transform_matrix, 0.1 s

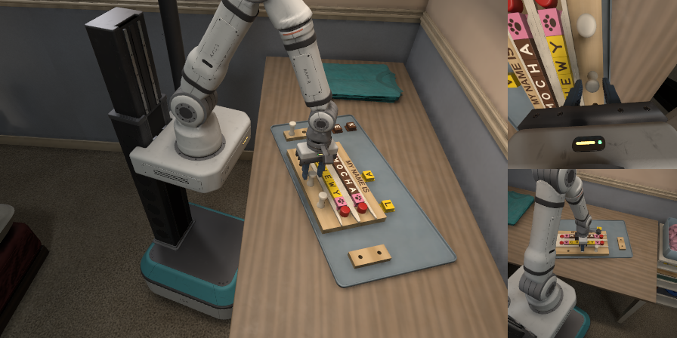R 431 30 74, 0 0 -100, -83 -56 0, 38. Base. Camera 512 -708 826, -25 66 -71, 93 36 1
matrix: 0.562 -0.827 0.001 0.431 -0.827 -0.562 0.003 0.030 -0.002 -0.002 -1.000 0.074; gripper: 0.038
base: 0.000 0.000 0.000

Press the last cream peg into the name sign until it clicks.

matrix: 0.562 -0.827 0.000 0.431 -0.827 -0.562 0.003 0.030 -0.002 -0.002 -1.000 0.074
